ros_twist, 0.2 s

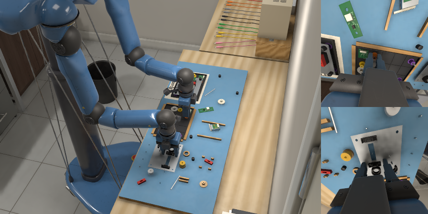R 438 -198 42, 0 7 -100, -100 0 0, 48. L 446 44 45, 0 0 -100, 1 -100 0, 13. Base. Camera 821 -1246 1400, -26 67 -70, 95 30 -7

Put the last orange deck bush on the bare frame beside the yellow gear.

right_twist: {linear: {x: -0.003, y: 0.002, z: -0.003}, angular: {x: 0.00, y: 0.00, z: 0.00}}
right_gripper: {position: 0.048}
left_twist: {linear: {x: -0.003, y: 0.002, z: -0.024}, angular: {x: 0.00, y: 0.00, z: 0.00}}
left_gripper: {position: 0.008}
cmd_vel: {linear: {x: 0.000, y: 0.000}, angular: {z: 0.00}}
